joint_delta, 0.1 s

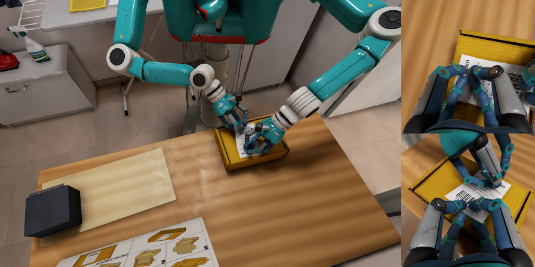R joints 55 21 -63 98 -149 49 -12, 480 96 88, 47 66 -58, 34 -75 -57, 9, tips 0 -12 121, 12 0 120, 0 10 123, -8 0 122. L joints 76 51 -86 90 -86 33 -56, 559 124 78, 31 -54 -78, -35 -83 43, 11, tips 0 14 123, 13 0 123, 0 -10 122, -11 0 122. Torso joints 481. Base. Camera 864 -11 708, -49 -4 -87, -7 100 -1

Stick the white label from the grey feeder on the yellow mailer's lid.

R502500501500502501500514t500495502i505500503m500508499r487500501 L496496499494504502495506t500500500i500500500m500494503r493500503 B500500500
